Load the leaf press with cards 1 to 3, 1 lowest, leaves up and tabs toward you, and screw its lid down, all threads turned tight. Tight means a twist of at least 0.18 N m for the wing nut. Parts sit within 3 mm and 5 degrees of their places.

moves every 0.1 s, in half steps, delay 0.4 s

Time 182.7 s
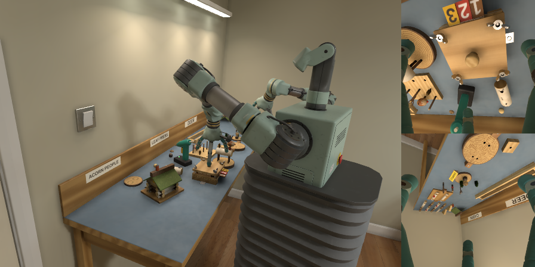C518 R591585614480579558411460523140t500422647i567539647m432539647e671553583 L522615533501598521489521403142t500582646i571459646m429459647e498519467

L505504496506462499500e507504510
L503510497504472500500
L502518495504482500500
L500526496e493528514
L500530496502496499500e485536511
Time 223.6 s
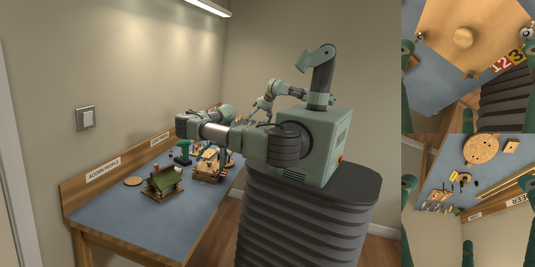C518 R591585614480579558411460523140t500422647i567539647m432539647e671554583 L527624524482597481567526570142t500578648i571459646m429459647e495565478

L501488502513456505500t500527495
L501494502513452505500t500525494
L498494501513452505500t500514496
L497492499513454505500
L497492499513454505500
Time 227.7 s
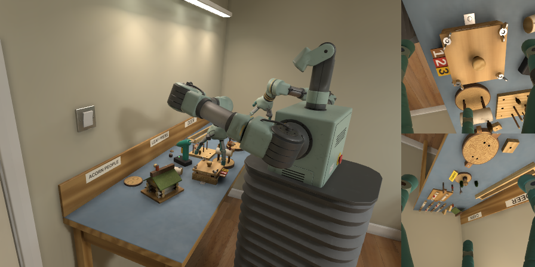C518 R591585614480579558411460523140t500422647i567539647m432539647e671553583 L525615529491599506400491497142t500582647i571459646m429459647e491537469

L497500499509454492500
L497502499509452490500
L497500499509454490500
L497500499509454490500
L497500499509454490500
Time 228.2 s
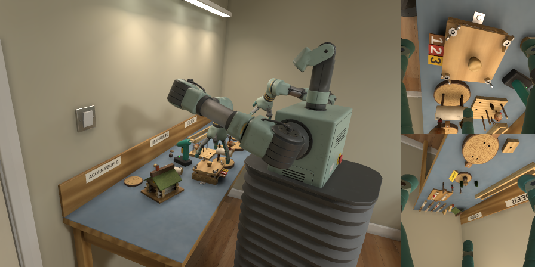C518 R591585614480579558411460523140t500422647i567539647m432539647e671553583 L525615529492599510407496462142t500582647i571459646m429459647e491535468

L497502499509452490500
L499502498508452488500
L500502500508454488500e493506494
L499500498509454490500
L497502499509454490500
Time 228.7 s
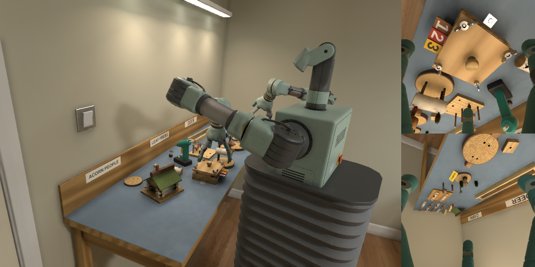C518 R591585614480579558411460523140t500422647i567539647m432539647e671553583 L524615530494599515426506433142t500582647i571459646m429459647e490533467

L497502499509454490500
L497502499509454490500
L499500498509454490500
L499500498509454490500
L498500501509454490500
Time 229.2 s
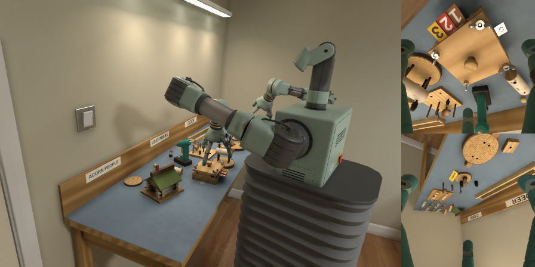C518 R591585614480579558411460523140t500422647i567539647m432539647e671553583 L524616531497598519455515412142t500582647i571459646m429459647e489533465

L498500501509454490500
L498500501507458491500
L499502498507464491500
L499514498504476494500
L500524496503486497500
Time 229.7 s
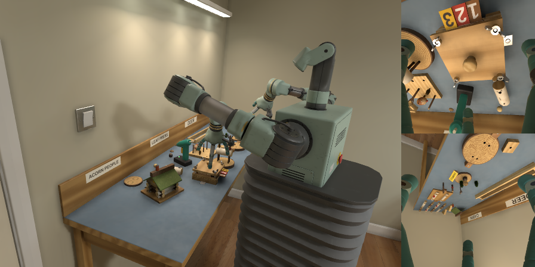C518 R591585614480579558411460523140t500422647i567539647m432539647e672553583 L523617531497597524489523403142t500582647i571459646m429459647e489531464

L501534497
L501532497
L501522497
hold
hold
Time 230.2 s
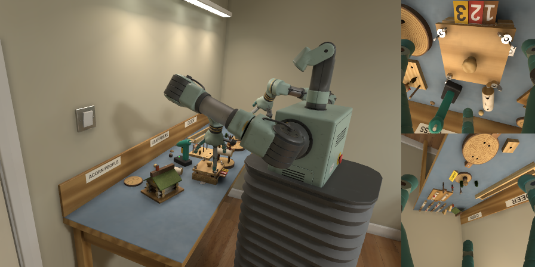C518 R591585614480579558411460523140t500422647i567539647m432539647e672553583 L523619532496596527514527405142t500582647i571459646m429459647e489531464

hold
L497496503
L494496511
L492498517
L492498517501500502500
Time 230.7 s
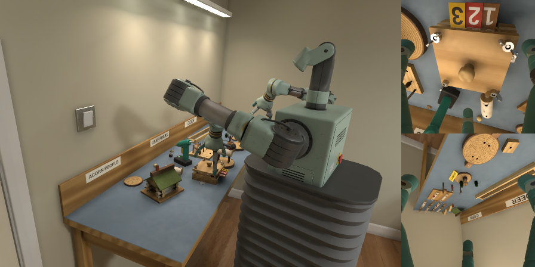C518 R591585614480579558411460523140t500422647i567539647m432539647e671553583 L523624532496596527515527405142t500582647i571459646m429459647e489535465

L492498517
L490496517t500497501
L488498518t500494502
L488498518503500501500t500491503
L489496515t500488505
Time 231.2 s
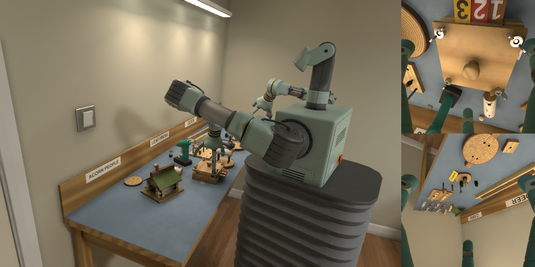C518 R591585614480579558411460523140t500422647i567539647m432539647e671553583 L522624535496596527515527405142t500586645i571459646m429459647e489536466

Lt500484507
Lt500481508
Lt500478509
Lt500476509
Lt500475509
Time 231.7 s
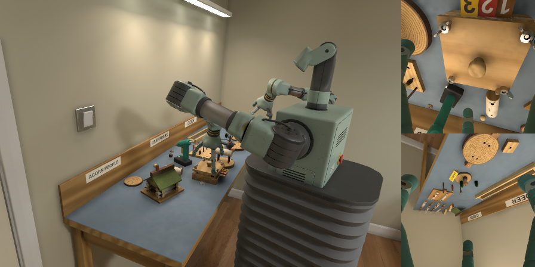C518 R591585614480579558411460523140t500422647i567539647m432539647e671553583 L521624537496596527516527405142t500593641i571459646m429459647e490537468

Lt500474509
L493496509t500472509
Lt500471509
Lt500470509
Lt500469509
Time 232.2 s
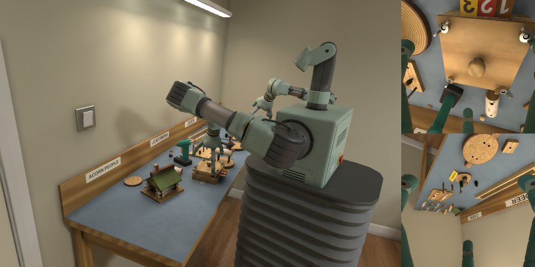C518 R591585614480579558411460523140t500422647i567539647m432539647e671553583 L521624537496596526516526405142t500591643i571459646m429459647e490537468

Lt500468509
Lt500467508
Lt500467508
Lt500466508
Lt500466508
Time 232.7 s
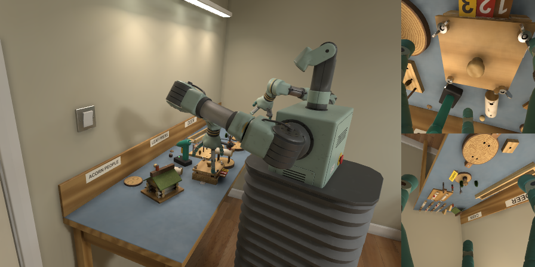C518 R591585614480579558411460523140t500422647i567539647m432539647e671553583 L521624537496597525516526405142t500588644i571459646m429459647e490537468

Lt500466508
L496494506t500465508
L502494495
L505486487t500465507
L508476483
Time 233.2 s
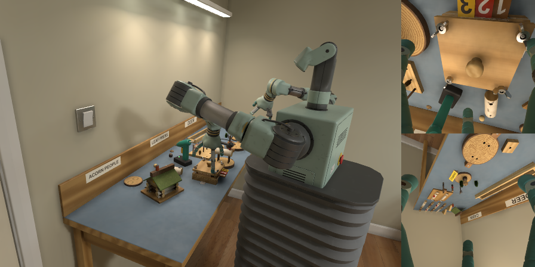C518 R591585614480579558411460523140t500422647i567539647m432539647e671553583 L521624536496597525516525405142t500585645i571459646m429459647e490537468

L506450489t500472504
L506418493508500503500t500477503
L506390493513500505500t500481502
L509384481517498510500t500511498
L511380469522498510500t500525495
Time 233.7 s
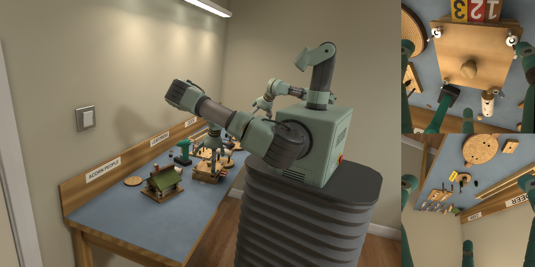C518 R591585614480579558411461523140t500422647i567539647m432539647e671553583 L522623533496597526515526405142t500573650i571459646m429459647e490535466

L511380465523498512500t500525495
L508390468521500513500t500516496
L509404475518500512500
L507424482515500509500
L506442484511498506500
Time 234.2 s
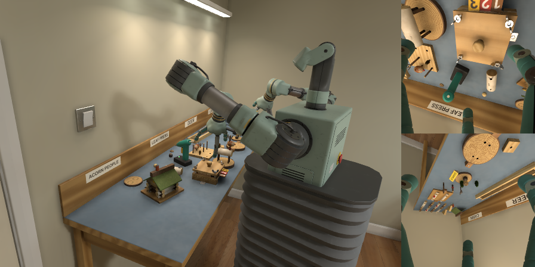C518 R591585614480579558411460523140t500422647i567539647m432539647e672553583 L523600531490593536514537408141t500571650i571459646m429459647e491519458

L504462489508498503500
L501480493
hold
hold
hold
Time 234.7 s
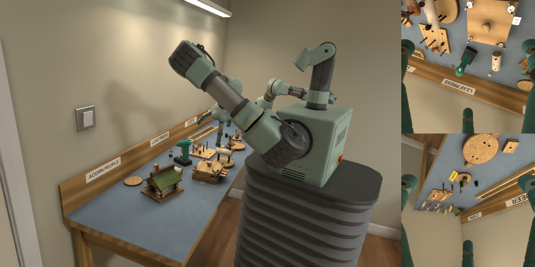C518 R591585614480579558411460523140t500422647i567539647m432539647e671553583 L525583527483587547512549414142t500582647i571459646m429459647e495506447

hold
hold
hold
hold
hold
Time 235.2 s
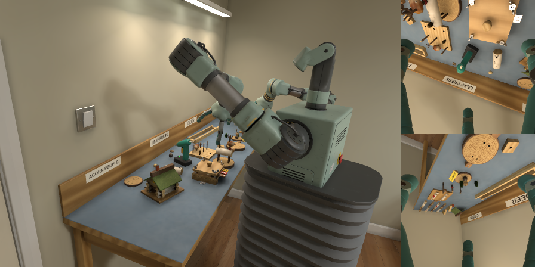C518 R591585614480579558411460523140t500422647i567539647m432539647e671553583 L525581526483586548512550414142t500582647i571459646m429459647e496504446

hold
hold
hold
hold
hold
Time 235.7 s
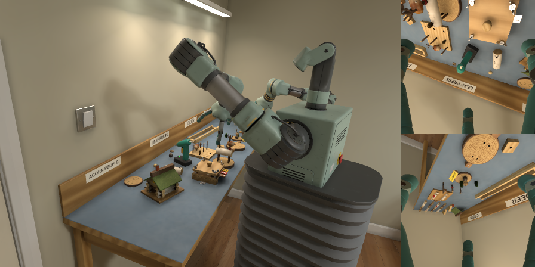C518 R591585614480579558411460523140t500422647i567539647m432539647e671553583 L525581526483586548512550414142t500582647i571459646m429459647e496504446

done
